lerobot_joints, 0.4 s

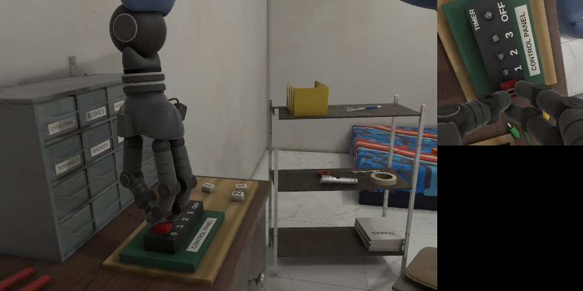R joints 112 11 -111 95 -68 23 19, 751 105 96, -5 8 -100, -91 41 7, 0, tips 0 -10 176, 15 14 179, -15 4 176. Torso joints 556. Base. Camera 555 579 343, 19 -94 -28, -98 -19 -4
{"j1.pos": 112.2, "j2.pos": 11.1, "j3.pos": -110.7, "j4.pos": 94.5, "j5.pos": -67.7, "j6.pos": 23.2, "j7.pos": 18.5, "grip.pos": 0, "thumb_x.pos": 0.0, "thumb_y.pos": -10.4, "thumb_z.pos": 175.6, "index_x.pos": 15.2, "index_y.pos": 14.4, "index_z.pos": 179.2, "middle_x.pos": -15.2, "middle_y.pos": 4.1, "middle_z.pos": 175.9, "t1.pos": 555.6, "forward.pos": 0.0, "left.pos": 0.0, "turn_left.pos": 0.0}

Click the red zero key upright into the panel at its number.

{"j1.pos": 111.4, "j2.pos": 11.0, "j3.pos": -110.9, "j4.pos": 94.4, "j5.pos": -67.3, "j6.pos": 22.5, "j7.pos": 18.5, "grip.pos": 0, "thumb_x.pos": 0.0, "thumb_y.pos": -2.9, "thumb_z.pos": 172.1, "index_x.pos": 15.2, "index_y.pos": 3.6, "index_z.pos": 175.2, "middle_x.pos": -15.2, "middle_y.pos": 2.8, "middle_z.pos": 175.3, "t1.pos": 555.5, "forward.pos": -0.1, "left.pos": 0.0, "turn_left.pos": 0.0}
